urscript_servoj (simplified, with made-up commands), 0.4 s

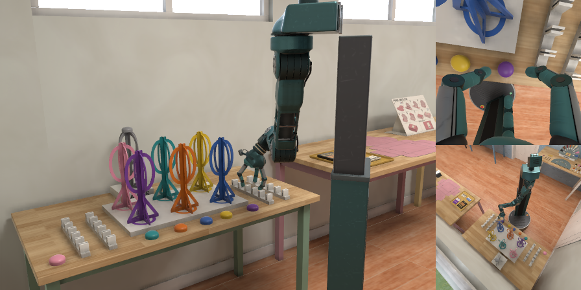R joints 69 17 82 45 -98 82, 311 -355 841, 13 -10 -99, -84 -53 -6, 71, tips 0 -44 153, 38 22 153, -38 22 152. Torso joints 741. Base. Camera -165 1317 1416, 35 -91 -22, -94 -35 -2
servoj([1.2059, 0.2962, 1.4269, 0.7768, -1.7037, 1.4367])
rq_move(132)
set_thumb([0.000, -0.044, 0.153])
set_index([0.038, 0.022, 0.153])
set_middle([-0.038, 0.022, 0.152])
set_torso([0.741])
set_base([0.000, 0.000, 0.0000])

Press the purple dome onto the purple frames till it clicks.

servoj([1.2069, 0.2970, 1.4566, 0.7797, -1.7264, 1.4576])
set_index([0.038, 0.022, 0.152])
set_middle([-0.038, 0.022, 0.153])
set_torso([0.701])
set_base([0.000, 0.000, 0.0002])
